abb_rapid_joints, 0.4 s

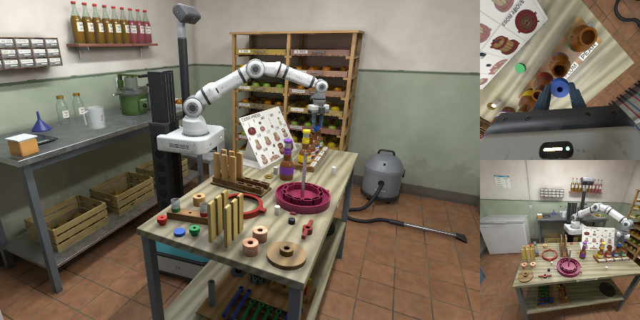R joints -18 54 56 0 70 70, 731 215 200, 0 0 -100, 79 61 0, 34. Torso joints 518. Base. Camera 897 -1569 647, -31 88 -35, 94 34 0
MoveAbsJ [-17.7,53.7,56.3,0.2,70.1,69.8], vmax, fine, tool0;
g_MoveTo 34.3;
Set_torso [518.4];
Set_base [0.0,0.0,0.0];

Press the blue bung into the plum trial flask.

MoveAbsJ [-19.4,54.1,59.9,0.2,66.2,71.5], vmax, fine, tool0;
g_MoveTo 27.4;
